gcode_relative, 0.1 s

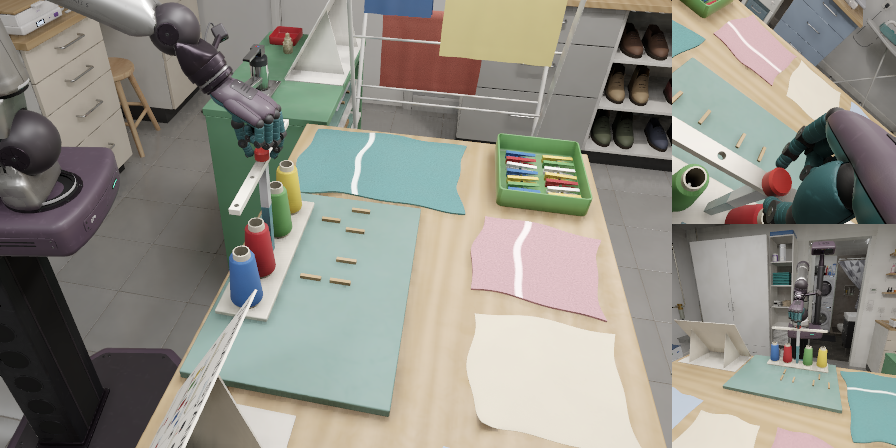R 488 -32 1139, 2 -1 -100, 98 -20 2, 16, tips 14 25 124, 17 67 125, 7 45 69, -10 42 62, -22 41 56. Base. Camera 621 -857 1637, 0 78 -62, 100 1 1

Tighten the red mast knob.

G91 G1 X0.0 Y0.0 Z0.0 A0.0 B0.0 C0.0 S9.9
M100 (thumb) -4.9 4.1 0.0
M100 (index) 4.6 -3.2 0.1
